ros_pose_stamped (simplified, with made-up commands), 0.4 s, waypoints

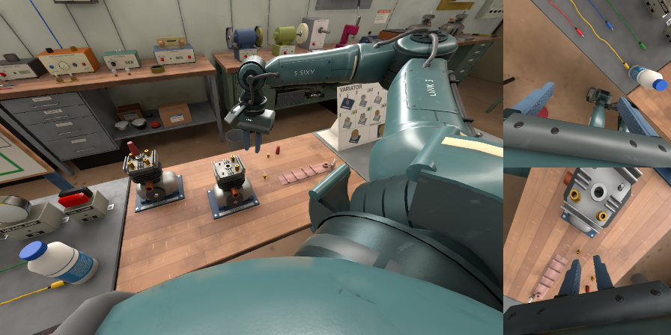R 411 -325 167, 0 0 -100, 88 48 0, 23. L 390 391 259, -1 0 -100, 21 -98 0, 110. Base. Head -40 45. Camera 91 -53 497, 54 -46 -71, -64 -77 0
right_pose: {position: {x: 0.4112, y: -0.3248, z: 0.1665}, orientation: {x: 0.512, y: 0.859, z: 0.001, w: 0.000}}
right_gripper: {position: 0.0232}
left_pose: {position: {x: 0.3905, y: 0.3909, z: 0.2589}, orientation: {x: 0.995, y: 0.104, z: -0.003, w: 0.000}}
left_gripper: {position: 0.1100}
base: {forward: 0.0000, left: 0.0000, turn_left: 0.000}
head: {pan: -0.700, tilt: 0.785}

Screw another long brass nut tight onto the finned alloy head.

right_pose: {position: {x: 0.4493, y: -0.4117, z: 0.1256}, orientation: {x: 0.257, y: 0.966, z: 0.000, w: 0.003}}
left_pose: {position: {x: 0.3899, y: 0.3910, z: 0.2587}, orientation: {x: 0.995, y: 0.103, z: -0.001, w: -0.002}}
base: {forward: -0.0003, left: -0.0002, turn_left: 0.000}
